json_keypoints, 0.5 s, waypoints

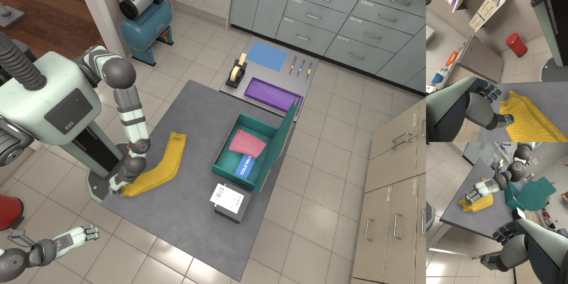R 421 -300 155, 0 1 -100, 42 91 1, 40, tips 13 13 104, 17 66 105, 3 65 105, -10 66 102. L 369 -98 52, 2 3 -100, 59 81 4, 44, tips 12 -11 104, 18 -68 106, 3 -67 105, -11 -68 102. Base. Camera 758 -142 929, -18 41 -89, 86 50 5
{"right": {"points": [421.3, -301.0, 275.1, 408.9, -327.3, 154.9, 434.1, -273.0, 155.4], "thumb": [12.8, 13.0, 104.3], "index": [17.5, 65.7, 104.9], "middle": [3.4, 65.2, 104.9], "ring": [-10.5, 66.3, 101.7]}, "left": {"points": [366.8, -101.2, 171.7, 387.7, -72.0, 52.9, 350.3, -123.2, 50.7], "thumb": [12.2, -11.4, 104.4], "index": [17.7, -67.6, 105.6], "middle": [3.3, -67.4, 105.4], "ring": [-10.5, -67.9, 102.4]}, "base": [0.0, 0.0, 0.000]}

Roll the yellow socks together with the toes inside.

{"right": {"points": [421.4, -300.6, 275.3, 408.9, -327.0, 155.1, 434.2, -272.5, 155.5], "thumb": [12.9, 12.8, 104.3], "index": [17.4, 65.8, 104.8], "middle": [3.5, 65.3, 104.9], "ring": [-10.4, 66.5, 101.7]}, "left": {"points": [365.2, -98.7, 132.5, 384.5, -71.7, 13.6, 350.4, -118.5, 11.6], "thumb": [13.2, -16.4, 104.5], "index": [17.8, -65.6, 105.6], "middle": [3.3, -66.4, 105.4], "ring": [-10.5, -65.9, 102.4]}}
